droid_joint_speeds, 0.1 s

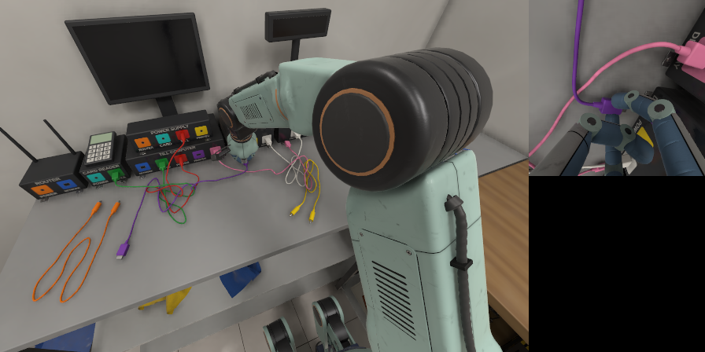R joints -10 16 90 -16 41 32, 601 64 19, 36 -8 -93, 91 -19 37, 20, tips 0 27 99, 11 -4 143, -15 2 146. Torso joints 48. Base. Head -21 47. Camera 90 182 491, 64 -24 -73, -35 -94 0

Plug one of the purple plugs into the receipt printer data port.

[0.00, 0.02, 0.01, -0.01, -0.03, 0.01, 0.96, 0.000, 0.000, 0.000, 0.000, 0.000, 0.000, 0.000, 0.000, 0.000, 0.000, 0.000, 0.000, 0.00, 0.00, 0.00]
